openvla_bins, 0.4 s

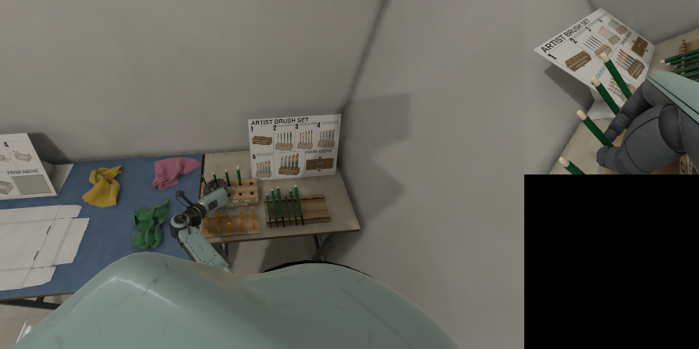R -199 33 960, -18 -49 85, 98 -13 13, 0, tips 20 42 148, 22 70 150, 8 54 76, -13 52 67. Base. Head 40 54. Camera 1677, 0 -58 -81

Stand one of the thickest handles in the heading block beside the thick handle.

128 128 128 128 128 128 12 128 125 128 127 131 128 128 127 131 128 126 132 128 128 128 128 128
